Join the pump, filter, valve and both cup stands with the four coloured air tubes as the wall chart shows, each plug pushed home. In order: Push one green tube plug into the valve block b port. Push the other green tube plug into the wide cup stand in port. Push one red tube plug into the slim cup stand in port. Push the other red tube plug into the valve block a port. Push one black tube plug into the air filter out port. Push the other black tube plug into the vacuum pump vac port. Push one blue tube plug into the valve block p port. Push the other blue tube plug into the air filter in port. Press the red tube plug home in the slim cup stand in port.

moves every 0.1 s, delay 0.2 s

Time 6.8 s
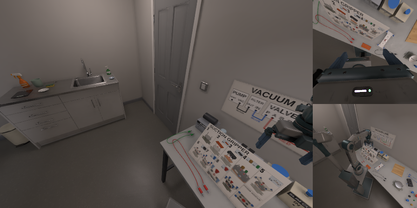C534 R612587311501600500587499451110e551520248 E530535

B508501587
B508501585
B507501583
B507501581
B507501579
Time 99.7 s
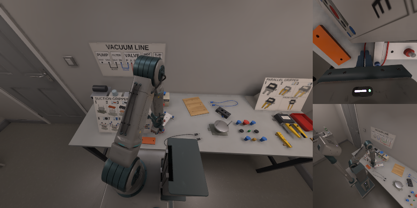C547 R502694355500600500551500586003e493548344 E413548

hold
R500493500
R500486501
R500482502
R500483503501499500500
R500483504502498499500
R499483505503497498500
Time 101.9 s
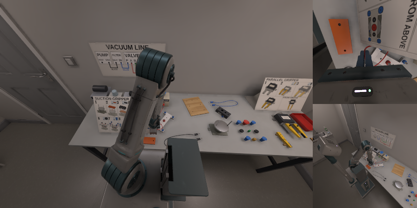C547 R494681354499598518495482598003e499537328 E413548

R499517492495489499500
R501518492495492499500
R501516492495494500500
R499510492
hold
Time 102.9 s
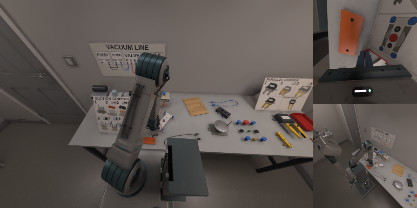C547 R493690351499600509469491595003e496544338 E413548

R499500498
R500500500498500501512
hold
R500501498
R500500500500500500500
R501496500
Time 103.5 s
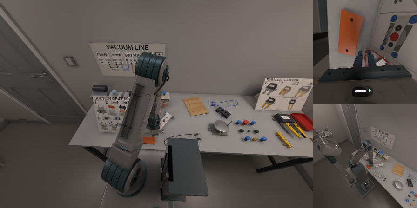C547 R494690352498600507469493595015e496544339 E413548

R501486500
R503477501500502500500
R505472502500507500500
R508474504499513500506
R510482507498520500500
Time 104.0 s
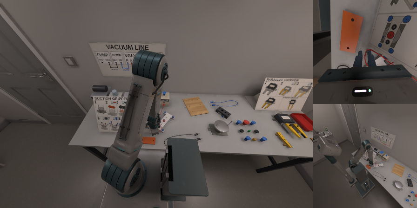C547 R494685352498600507470493595015e494540334 E413548

R512490509498525500511e484496500
R513494510498528500500
R513494510498528500506
R514493510498529500500
R514493510498529501506
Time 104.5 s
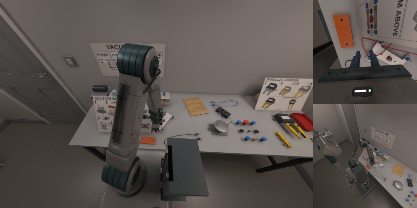C547 R500676355500600505507495600027e487534329 E413548

R513493510498529501500
R513493510499529501506
R513493511499528501500
R513494510499528501506
R511497511499529501500
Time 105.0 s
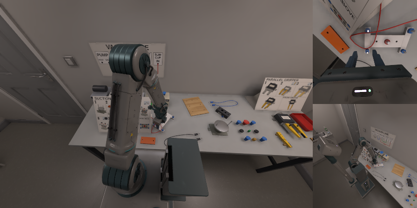C547 R507672361500600502557499582045e481535332 E413548

R508500512499529500506
R507502513500529500500
R505504513500529500506
R504505513500529500500e489512516
R504506515500528500506
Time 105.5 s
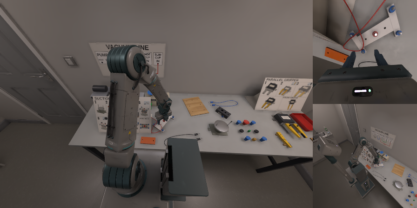C547 R512671368499600501593501536064e476539338 E413548

R503507515500528500500
R503507514500529500507
R503507514500529500500
R503507514500528499500
R503507513500526499500
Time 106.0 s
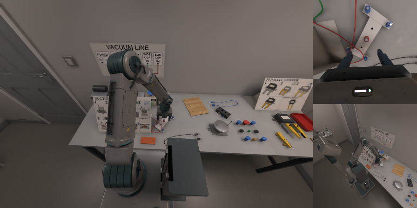C547 R514675374499600501599501489076e472545345 E413548

R502505511500522500500
R502504508501517500500
R502503506501511500500
R501501502500505500500
R500500500
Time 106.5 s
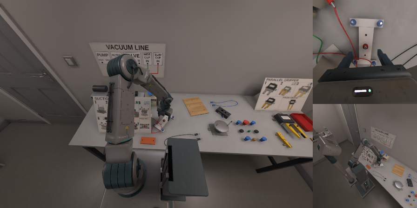C547 R515678381500600502586501448076e467551351 E413548

hold
hold
R504506503500502500487
R507513507499503500500
R508516508499503500500
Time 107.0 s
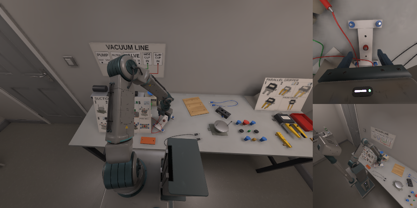C547 R515678381500600502583501444074e467552352 E413548

R506515506499503500500
R504514503
R503514502
R502514501
R500514500
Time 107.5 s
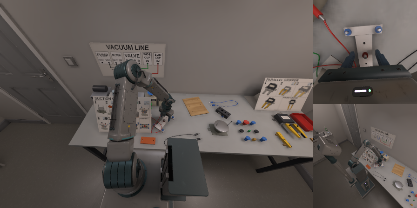C547 R519686384500600500580500440063e469560357 E413548

R500513500
R500510500
R500506499
hold
R500500500
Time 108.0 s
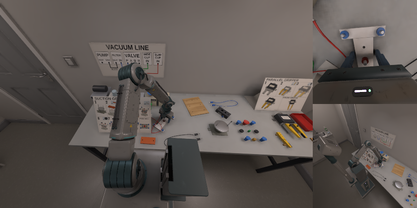C547 R519693385500600500580500440063e472564359 E413548

R500500500500500499460
R500500500500500499460
R500500500500500500460
R500500500500500500490
R500500500500500500490
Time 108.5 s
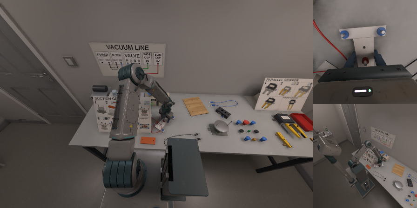C547 R519693384500600500580500440052e472564360 E413548

R500500500500500500490
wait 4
R500499500500498500500
R502499499500496500500
R504499498500492500500e502500499
R505499497500488500500
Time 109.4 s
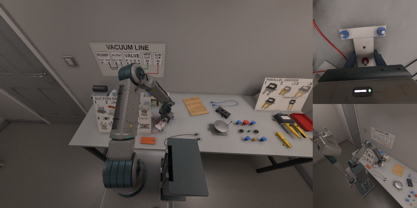C547 R519693385500600500581500441052e472564360 E413548

R506499497500485500500
R507499496500484500500
R507500496500483501500
R506500496500483500500
R506499497500485500500
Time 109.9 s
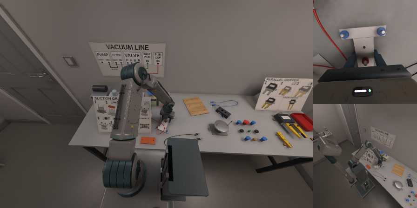C547 R522692383500600500592500460052e476563359 E413548

R505499497500487500500
R504499497500490500500
R502500498500494500500
R500500499500497500500
hold
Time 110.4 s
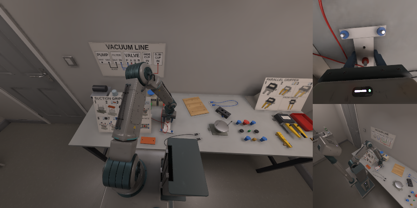C547 R525692382500600500599500485052e481561357 E413548

hold
hold
R500499500500500500512
hold
hold
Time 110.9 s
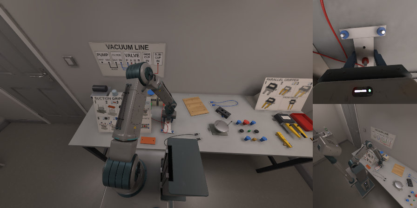C547 R525693381500600501599500488052e482561357 E413548

hold
R500497500
R500490500
R500484500
R500482500
R502480498500501500500
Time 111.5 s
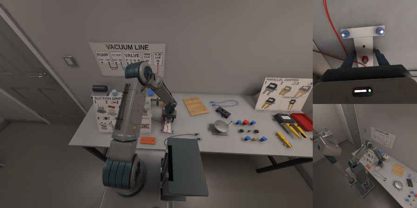C547 R525690381500600501599500488064e481560356 E413548

R505477497500503500500
R514476490501509500492
R528479481502517500500
R539483473503523499488
R543486470504525499500
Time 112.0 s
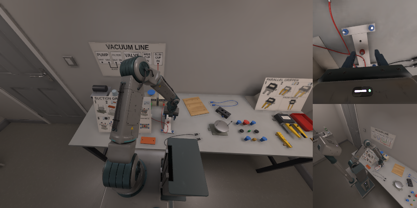C547 R529678378501600502598500479056e479553351 E413548

R544489469504527498492e521495491
R545493468504527497500e520499494
R544499469503527497492
R544505469503528497500
R543511470503528496500
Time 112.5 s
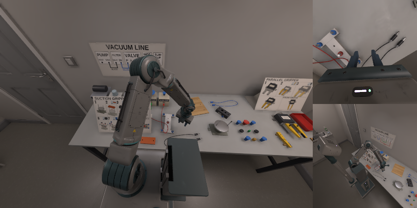C547 R555673361507599508574500432032e492550346 E413548

R542517470503528496500
R539521472502526496500
R535523474501524496500
R528521479501519496500
R520517485501514497500
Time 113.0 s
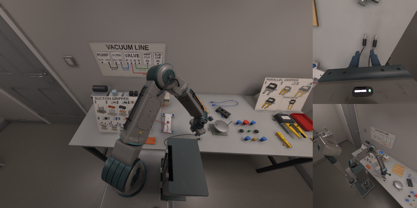C547 R574681348515599507537500407032e505557346 E413548

R513511491500509498500
R505505496500504499500
hold
hold
hold
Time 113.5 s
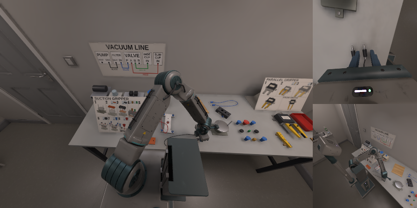C547 R582687342520598504519500402032e512565347 E413548

R499500500500499500500
R498502500500498500500
R496504499500497500500
R496504499499497499500
R497504500
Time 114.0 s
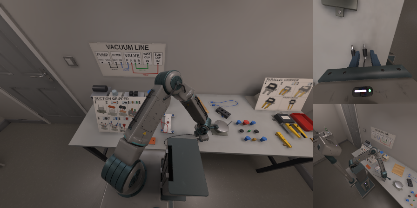C547 R582688342520598505521501402032e513564347 E413548

R499505500500499500500
R500505500
R501504500
R500504501
R500505500
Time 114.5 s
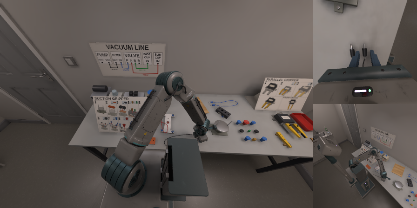C547 R581690342520598505523500403032e514565347 E413548

R500505499
R499505499
R499505500
R500504500
hold
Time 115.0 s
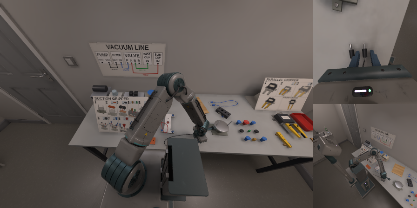C547 R581693342520598505523500403032e515566346 E413548

R500500500
hold
hold
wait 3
R500500500500500500468
hold
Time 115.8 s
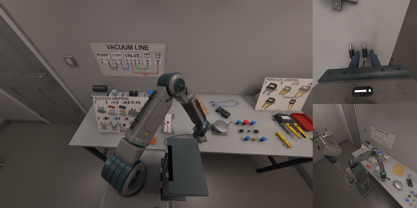C547 R581693342520598505523500403032e515566346 E413548

hold
hold
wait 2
R500487500
R500473500
R501458501
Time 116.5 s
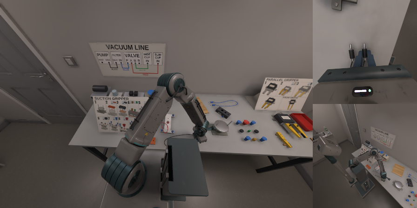C547 R581691342520598505523500403014e514565346 E413548

R501449502501500499500
R502443502501500498500
R502442502501500497500
R503442504502500497500
R503442505503500496500
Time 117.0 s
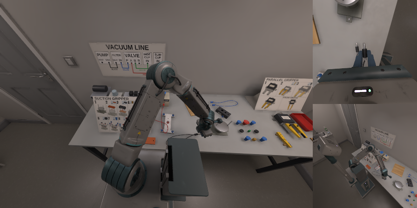C547 R581668342522597506523501403014e504553343 E413548

R504442505503500495500e472476486
R504442505503499495500e473479486
R504442506503499495500
R504442505503500495500
R504442505503500495500
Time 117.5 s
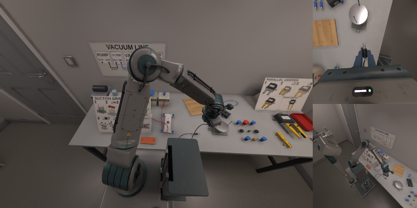C547 R583637345530595512524504403014e490539335 E413548

R504441505503500495500
R505441505503500495500
R504442505503500496500e485489486
R504442506503500496500e487491488
R504442506504500495500e489492487
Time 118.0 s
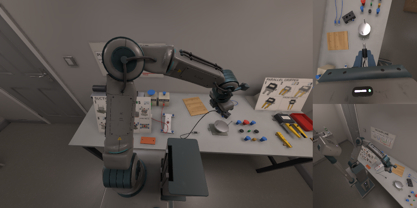C547 R585605347538591517525507403014e479530325 E413548

R504442505504500495500
R504441505503500495500
R504441506503500495500
R503442508504499495500
R501444510504499495500e499497495
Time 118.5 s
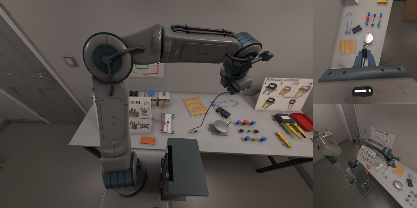C547 R587571350547585523525512404014e474526317 E413548

R498446514504498495500e500499498
R493451522504497495500
R490457525504497495500
R488464527505496496500
R486468529505496496500
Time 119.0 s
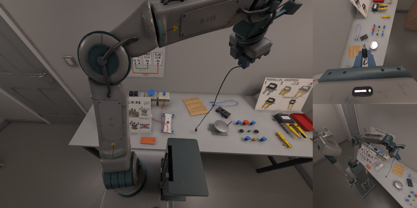C547 R585546357553580530530516406014e474525316 E413548

R485470531504495497500
R482472534504495497500
R479476538505494497500
R474480543506493497500e493503507
R467486544506492498500
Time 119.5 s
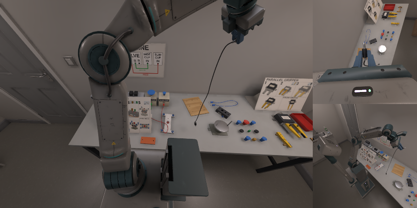C547 R577530373555574540538521410014e473525316 E413548

R462493545505492499500
R459497541505492500500
R457499537505492501500
R455499533505493502500
R453499529505493503500e480499496
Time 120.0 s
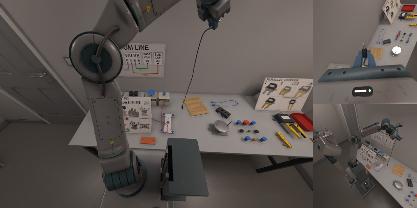C547 R558524396550568554551528418014e467526318 E413548

R451499526504493503500
R449500524504494504500
R447500521504494504500
R445499517504494505500
R442499512504494506500e479498485
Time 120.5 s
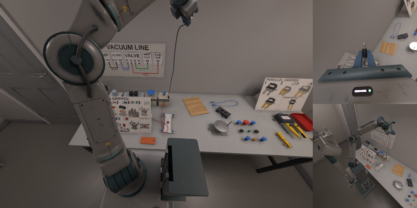C547 R532524410539565565558538428014e456525315 E413548

R441499509504494506500
R439500507503494506500
R440500505503495506500
R440500504503495507500
R439500504503495507500e480502486
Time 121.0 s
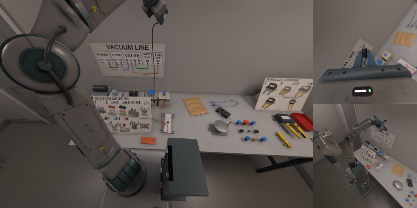C547 R501524416525564573561548437014e446524306 E413548

R440499504502495507500e480504489
R440500504502494506500e481504489
R440500504503494506500e483504489
R440499503503494507500e484504490
R439499504503494507500
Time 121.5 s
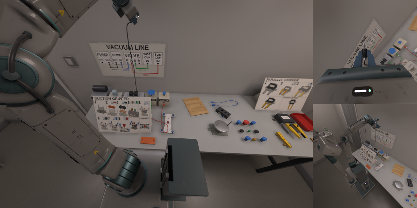C547 R466524418509562578560559446014e433525297 E413548

R439499504503494507500
R440499504503494507500
R440499503502494506500
R440500504502494506500e485508499
R439500504502494507500
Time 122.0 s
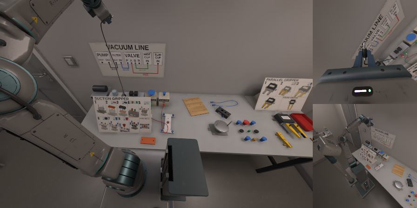C547 R437524419494559581557568454014e427527294 E413548

R439500504502494507500
R440499502503494506500
R441499498502493506500
R442499492501493505500e488507499
R447500485499492504500e489506496
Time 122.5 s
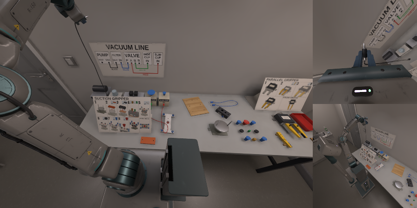C547 R405524420479554581554576463014e420531294 E413548

R451501479498492502500
R458500475497492501500
R462500472497492500500
R464501470496491499500
R465501467495491498500
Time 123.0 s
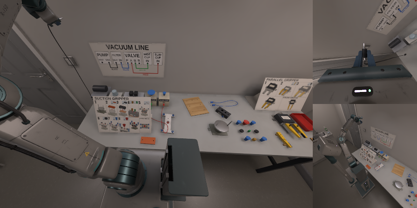C547 R379524410466555576555577468014e416534291 E413548

R469503461494492497500e497500486
R472507455493491495500e497500482
R478515451491491492500
R485519455490492490500
R494514473493496493500
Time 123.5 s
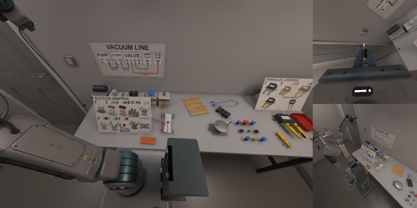C547 R362526390458565564564570470014e415533283 E413548

hold
R500501500
hold
hold
R498513486497498495500
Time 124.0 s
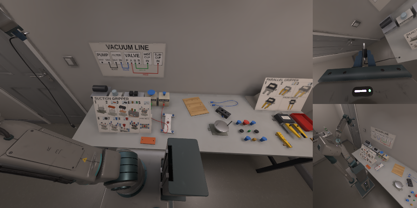C547 R360531380461573556571562468014e415533278 E413548

R496526473493496490500
R495531467491495488500
R496533469490496488500e491506490
R497538474489496487500e488509492
R497543477489496486500e487510495
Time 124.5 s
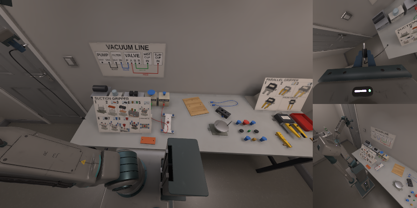C547 R358541370468583547581549468014e414534274 E413548

R499549485490497486500e485512499
R501554494490498487500e483515503
R503557503491498487500e481517507
R503557507492498488500e480518510
R504556510493498489500e480519513
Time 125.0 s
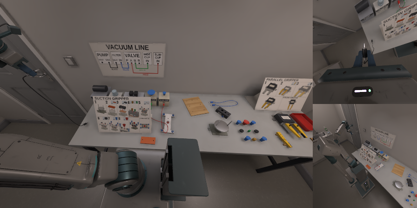C547 R358566362488595529591522466014e406540272 E413548

R505555512493498490500e480520515
R507554517494497491500e482520518
R508552521495496493500e484520520
R509550526496495496500e487519522
R510548530497494497500e489518525
